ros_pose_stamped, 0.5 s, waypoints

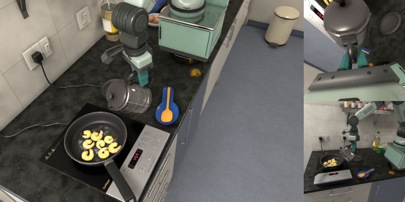R 503 2 1158, -9 5 -99, -49 -87 0, 20. Camera 1011 296 1713, -59 -30 -75, -44 90 -1
pose: {position: {x: 0.5035, y: 0.0024, z: 1.1583}, orientation: {x: -0.967, y: 0.251, z: 0.048, w: 0.014}}
gripper: {position: 0.0202}

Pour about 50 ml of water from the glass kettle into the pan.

pose: {position: {x: 0.5039, y: 0.0022, z: 1.1610}, orientation: {x: -0.967, y: 0.251, z: 0.044, w: 0.013}}
gripper: {position: 0.0002}
